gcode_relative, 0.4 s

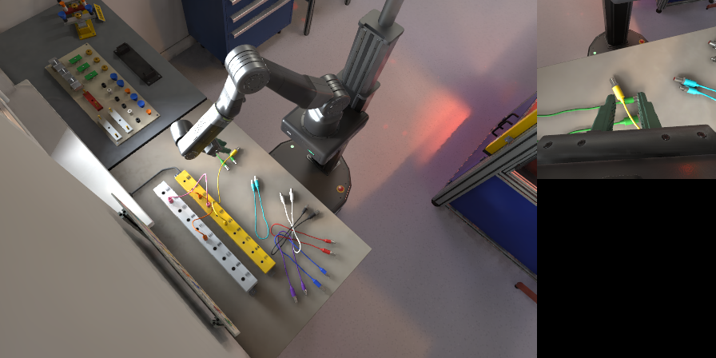R 428 -189 102, -55 28 -78, 26 95 16, 31. Base. Camera 808 355 1302, -31 -25 -92, -71 71 5

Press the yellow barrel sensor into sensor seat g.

G91 G1 X-2.9 Y-7.9 Z-34.1 A-5.1 B6.9 C-0.1 S30.6
